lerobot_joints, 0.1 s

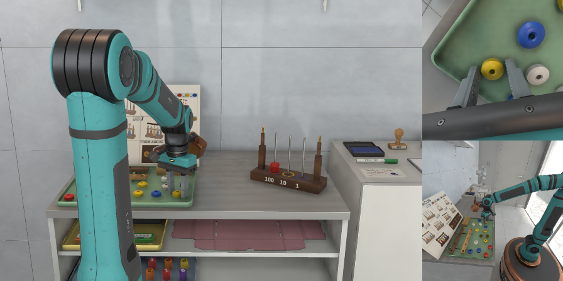R joints -5 -6 126 0 60 22, 541 43 19, 0 0 -100, 30 95 0, 38. Camera -659 -412 599, 91 27 -31, 28 -96 0
{"j1.pos": -5.0, "j2.pos": -6.2, "j3.pos": 125.8, "j4.pos": 0.1, "j5.pos": 60.4, "j6.pos": 22.3, "grip.pos": 34}

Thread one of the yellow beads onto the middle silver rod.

{"j1.pos": -5.1, "j2.pos": -6.2, "j3.pos": 125.8, "j4.pos": 0.1, "j5.pos": 60.5, "j6.pos": 22.4, "grip.pos": 0}
